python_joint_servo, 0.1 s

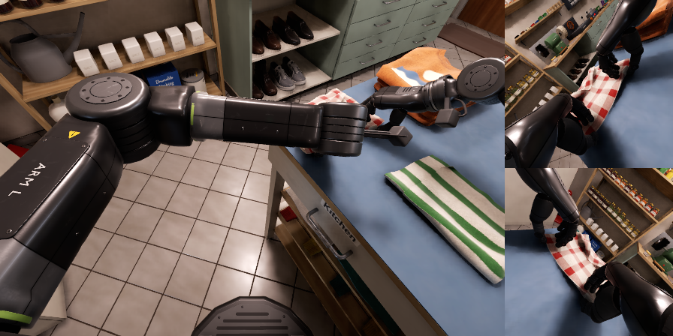R joints 102 65 -106 91 118 -40 -38, 545 -294 876, 8 9 -99, 64 76 12, 17, tips 16 33 123, 21 65 125, 4 67 124, -12 64 122, -28 66 109. L joints 92 -4 -94 90 42 -86 90, 486 -154 877, 12 -1 -99, -99 12 -12, 20, tips 16 -31 124, 21 -65 125, 4 -66 125, -12 -63 122, -28 -65 109. Torso joints 228. Base. Head 0 49. Camera 121 -3 1305, 58 0 -82, 0 -100 0
right.servo_j([1.779, 1.129, -1.854, 1.592, 2.056, -0.706, -0.655])
right.gripper.move(0.017)
right.move_thumb(0.016, 0.033, 0.123)
right.move_index(0.021, 0.065, 0.125)
right.move_middle(0.004, 0.067, 0.124)
right.move_ring(-0.012, 0.064, 0.122)
right.move_little(-0.028, 0.066, 0.109)
left.servo_j([1.597, -0.070, -1.632, 1.572, 0.728, -1.500, 1.576])
left.gripper.move(0.020)
left.move_thumb(0.016, -0.031, 0.124)
left.move_index(0.021, -0.065, 0.125)
left.move_middle(0.004, -0.066, 0.125)
left.move_ring(-0.012, -0.063, 0.122)
left.move_little(-0.028, -0.065, 0.109)
torso.move(0.228)
base.move(0.000, 0.000, 0.000)
head.move(-0.001, 0.848)

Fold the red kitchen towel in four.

right.servo_j([1.775, 1.117, -1.853, 1.583, 2.055, -0.702, -0.652])
right.gripper.move(0.015)
right.move_thumb(0.015, 0.032, 0.125)
right.move_index(0.021, 0.061, 0.126)
right.move_middle(0.004, 0.062, 0.125)
right.move_ring(-0.012, 0.058, 0.122)
right.move_little(-0.028, 0.060, 0.109)
left.servo_j([1.597, -0.071, -1.631, 1.557, 0.729, -1.490, 1.566])
left.gripper.move(0.013)
left.move_thumb(0.015, -0.033, 0.125)
left.move_index(0.021, -0.061, 0.125)
left.move_middle(0.004, -0.060, 0.125)
left.move_ring(-0.012, -0.058, 0.122)
left.move_little(-0.028, -0.060, 0.109)
head.move(-0.001, 0.846)
